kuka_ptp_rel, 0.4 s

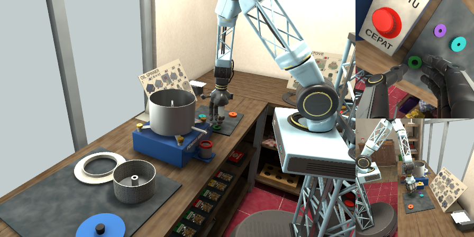R joints 8 36 -37 133 54 25 -16, 416 -312 66, 1 -3 -100, 26 -96 3, 34, tips 0 -30 176, 30 27 178, 0 27 178, -30 28 178. Torso joints 478. Base. Camera 375 1023 755, 17 -87 -46, -98 -20 1

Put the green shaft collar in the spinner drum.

PTP_REL {A1 3.20, A2 1.89, A3 3.81, A4 -0.28, A5 3.32, A6 -2.39, A7 -3.11}
GRIP(29.5)
SET_thumb({thumb_x 0.0, thumb_y 2.7, thumb_z -0.6})
SET_index({index_x 0.0, index_y -2.1, index_z 0.1})
SET_middle({middle_x 0.0, middle_y -1.1, middle_z 0.0})
SET_ring({ring_x 0.0, ring_y -1.1, ring_z 0.0})
